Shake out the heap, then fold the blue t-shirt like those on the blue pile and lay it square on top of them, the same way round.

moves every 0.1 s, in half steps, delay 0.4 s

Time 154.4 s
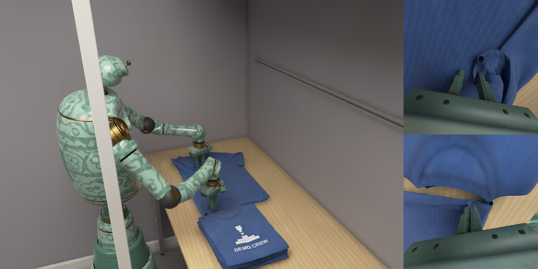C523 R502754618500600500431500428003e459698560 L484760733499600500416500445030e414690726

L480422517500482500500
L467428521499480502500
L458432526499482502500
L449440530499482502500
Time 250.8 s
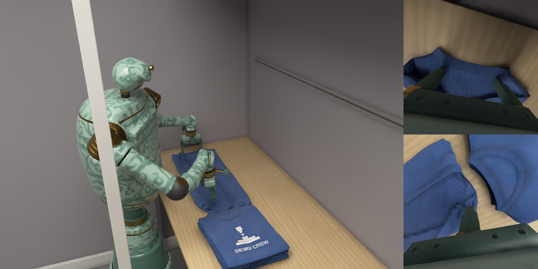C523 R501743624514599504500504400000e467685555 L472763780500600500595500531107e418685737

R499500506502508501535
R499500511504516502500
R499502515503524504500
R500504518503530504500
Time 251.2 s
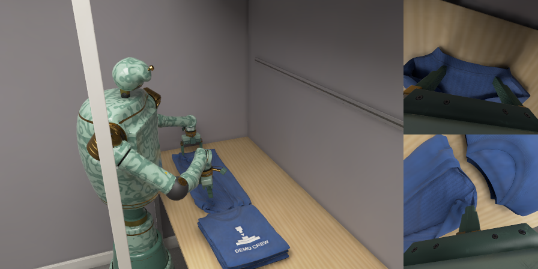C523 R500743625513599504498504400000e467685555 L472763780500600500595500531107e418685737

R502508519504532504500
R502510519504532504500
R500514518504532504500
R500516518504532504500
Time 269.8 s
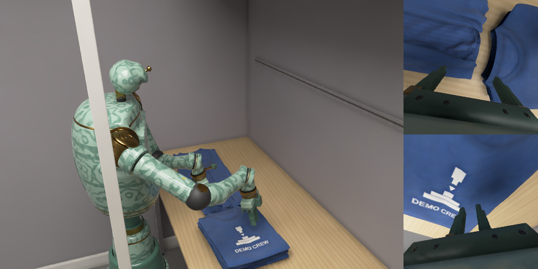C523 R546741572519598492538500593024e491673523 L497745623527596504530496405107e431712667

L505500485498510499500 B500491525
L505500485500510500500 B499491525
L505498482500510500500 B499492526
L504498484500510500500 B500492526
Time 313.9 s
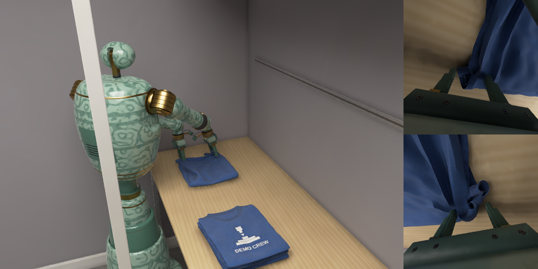C523 R508760766526596495467514593066e487677703 L458760754510599489533486407066e385683745

R507500472496502507500 L511498465
R509500473497502505500 L511498465
R506500479499500506500 L508500471
R504500484499500506500 L506500479
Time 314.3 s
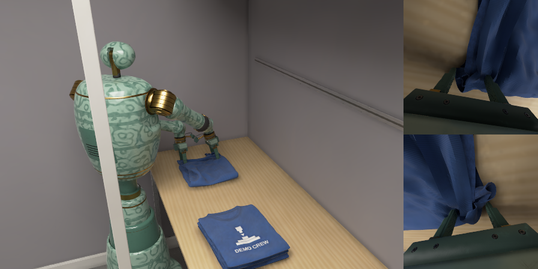C523 R510761761522597494467514593066e490679699 L460762747509599488533486407066e388683740

hold
R501498498 L502498496
hold
hold
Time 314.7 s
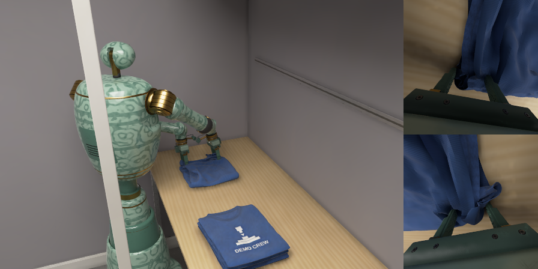C523 R511761756518598492467513593066e494680694 L462762741509599488533486407066e390684738

hold
R499502497504500502500 L500502500505502503500
R499504497506500505500 L498504499509502505500
R499504497507502508500 L498504499511500505500
R498504499508502506500 L498504499509500505500
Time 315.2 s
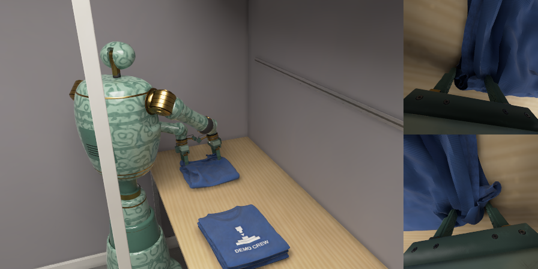C523 R511761756517598492467513593066e494679694 L463761740509599488533486407066e390684738

L500502500505500503500
hold
hold
hold
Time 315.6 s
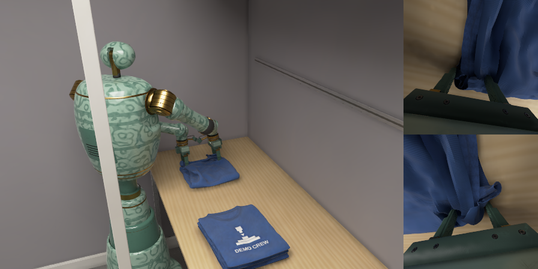C523 R511762756514599495467509594066e496680692 L463762740506600493533491406066e391683736

R502502492499500502490 L501502494500500500490e502496505
R505502485497500501490 L502502487498500499490e504494506
R506502483496500498490 L503500486497500501490e504496502
R505502482496500498490e511496492 L503500486496500500490e504496500
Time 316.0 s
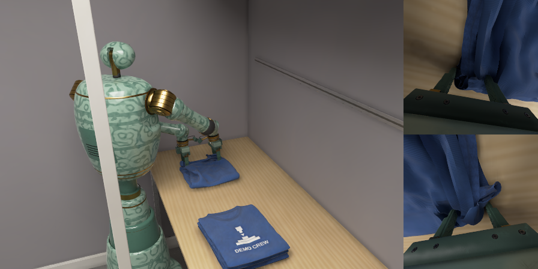C523 R511762756513599497467507594066e496680691 L463762740505600495533494406066e392683735

R504502488498500499490 L502502492498500499490
L501500498500500500490
R499502497500500500497 L501500498500500500503
hold
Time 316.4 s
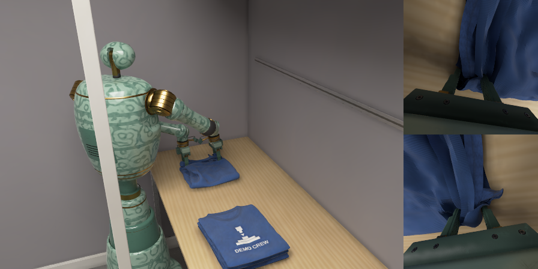C523 R512762753513599495467509594046e498680689 L463762737505600493533492406046e393682736

hold
hold
hold
hold
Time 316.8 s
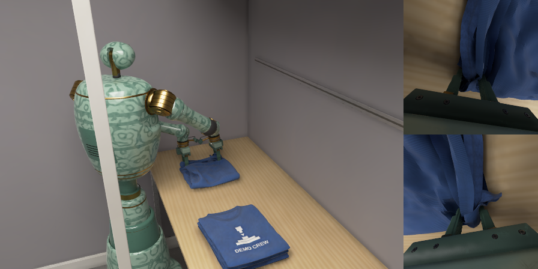C523 R513762752513599495467509594034e499680689 L464762737506600493533492406036e393682736

R500502500500500500503
hold
hold
R499502497500498500497
hold
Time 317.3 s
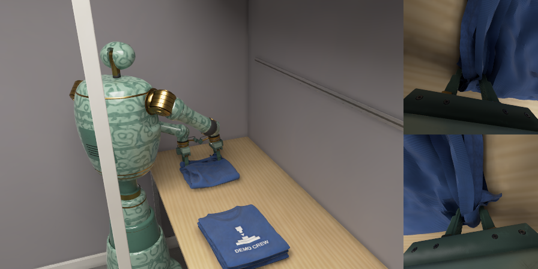C523 R513762752513599495467509594034e499680689 L464762737506600493533492406040e393682736

R500502500500500500500
R500502500
R498502499498500499493 L498502499498500499492
R499502497492500498500 L498502499494500499500
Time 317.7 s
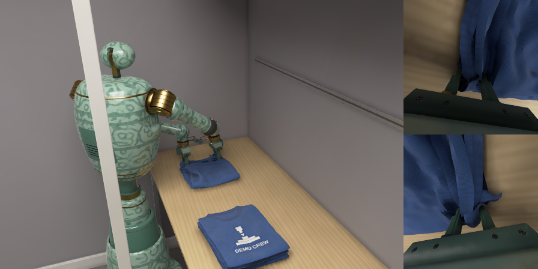C523 R512762752513599495467509594035e499680689 L464762737506600493533491406040e393682736

R501502498485500495500 L501500498488500496500
R501502498481500493500 L501500498485500495500
R500500496481500493500 L499500497485500495503
R500500496488500496500 L501500498490500497500
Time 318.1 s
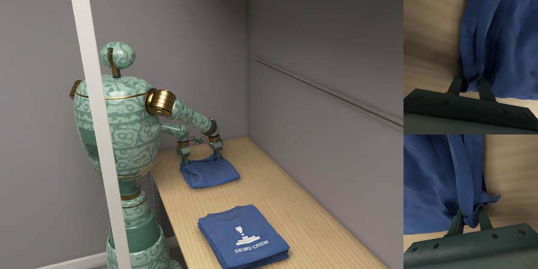C523 R513762752514599494467510594028e499680689 L464762737506599492533490406032e393682736

R502500496495500497503 L501500498496500498500
R501502498
hold
R500500500500500500497
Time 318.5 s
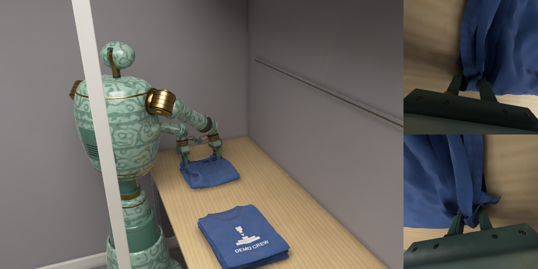C523 R513762752517597482468523592028e492678697 L464762737509598482532480408035e392682737

hold
R501502498500500500490
hold
R499500497500500500509
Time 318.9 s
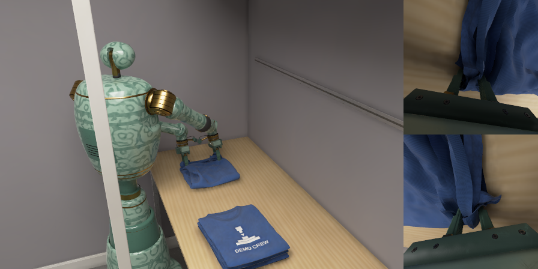C523 R513762752518596481468524592030e492678698 L464762737510598481532479408035e391682738

hold
hold
hold
hold
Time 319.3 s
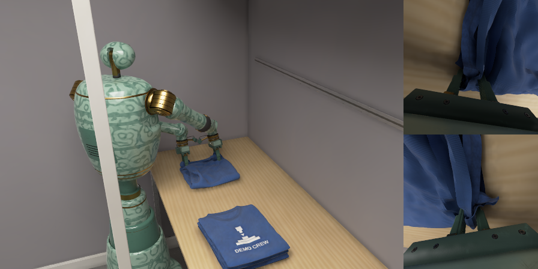C523 R513762752518596481468524592021e492678698 L464762737510598481532479408035e391682738

hold
hold
R503502490508500502521 L502500492504500502516
R506502483513500505500 L505498487508500502500
R505504482511500505500 L505500487508500502500
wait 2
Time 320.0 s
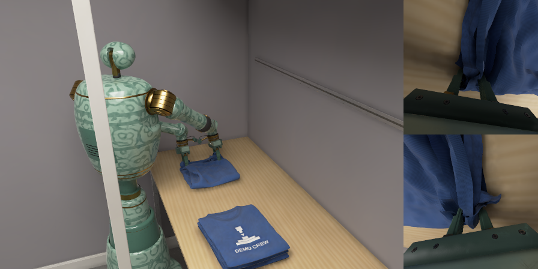C523 R513762751518597483468522592047e494679695 L464762736509598482532480408047e392682737

hold
hold
hold
hold
